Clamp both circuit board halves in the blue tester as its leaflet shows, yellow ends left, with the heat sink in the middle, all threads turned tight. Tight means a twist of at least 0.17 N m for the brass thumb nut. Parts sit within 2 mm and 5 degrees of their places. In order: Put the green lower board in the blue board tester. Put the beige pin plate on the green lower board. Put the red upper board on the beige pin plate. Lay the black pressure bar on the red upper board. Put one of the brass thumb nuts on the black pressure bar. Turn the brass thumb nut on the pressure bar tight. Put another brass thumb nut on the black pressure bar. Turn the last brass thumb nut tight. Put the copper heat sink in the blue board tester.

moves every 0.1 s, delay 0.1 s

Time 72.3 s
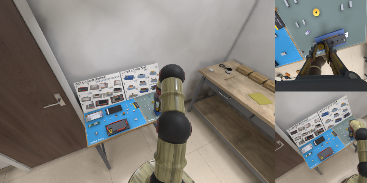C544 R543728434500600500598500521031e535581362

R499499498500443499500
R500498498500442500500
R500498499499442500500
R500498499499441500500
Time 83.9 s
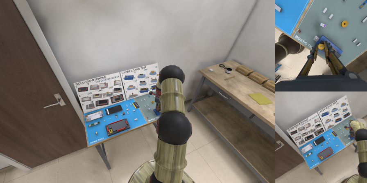C544 R543728434500600499550500587023e535582363

R500498500501520500500
R500498500501514500500
R500498500501510500500
R501498500501508500500
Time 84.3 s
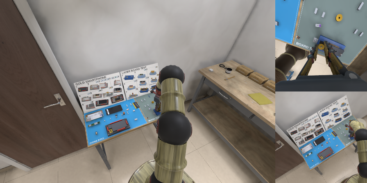C544 R543728434500600500567500574022e535582363

R501498500501508500500
R501498500500510500500
R501498500500515500500
R501498500501521500500
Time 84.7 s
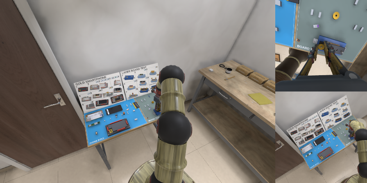C544 R543728434500600499577501563022e535582363

R501498499501525499500
R501498499501526499500
R501498499500525500500
R501498498501524500500
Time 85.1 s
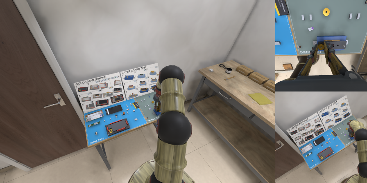C544 R543728434500600500594500534022e535582362

R501498498501516500500
R500498498500500500500
hold
hold
